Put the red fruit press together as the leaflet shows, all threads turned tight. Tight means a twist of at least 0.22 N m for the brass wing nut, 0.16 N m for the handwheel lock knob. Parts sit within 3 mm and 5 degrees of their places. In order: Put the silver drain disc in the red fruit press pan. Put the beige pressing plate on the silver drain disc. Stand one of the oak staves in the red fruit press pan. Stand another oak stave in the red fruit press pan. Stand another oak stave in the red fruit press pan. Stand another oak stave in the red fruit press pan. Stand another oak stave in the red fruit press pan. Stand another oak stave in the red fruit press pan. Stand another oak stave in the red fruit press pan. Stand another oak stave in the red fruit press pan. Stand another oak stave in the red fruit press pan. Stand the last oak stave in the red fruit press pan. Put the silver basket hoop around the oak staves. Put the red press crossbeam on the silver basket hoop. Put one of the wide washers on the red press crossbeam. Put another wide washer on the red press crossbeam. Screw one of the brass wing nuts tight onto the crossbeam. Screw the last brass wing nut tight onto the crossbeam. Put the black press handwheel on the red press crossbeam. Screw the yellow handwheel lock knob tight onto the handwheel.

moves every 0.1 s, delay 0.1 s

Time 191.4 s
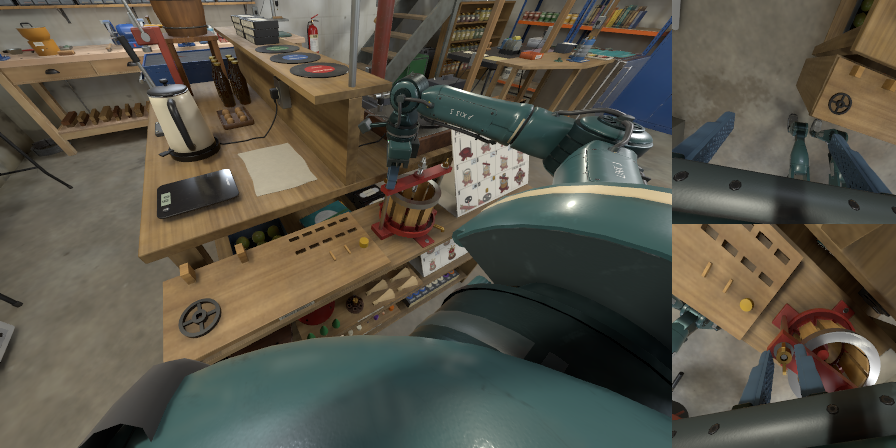C546 R536589376499600500504500600030e595540328 L367541275501600500581499558110e382503204 E465546

R500500500500440500500
R500500500500441500500
R500500500500441501500
R500499500500440501500
R500500500500440500500
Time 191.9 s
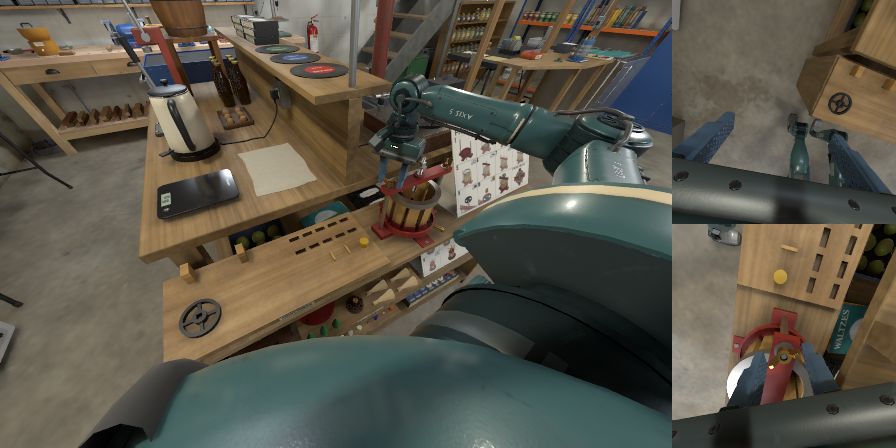C546 R536589376499600500412499547042e594541328 L367541275501600500581499558110e382503204 E465546

R500500500501440500500
R500500500501441500500e501497500
R500500500500441500500
R500500500500440500500
R500500500500440500500
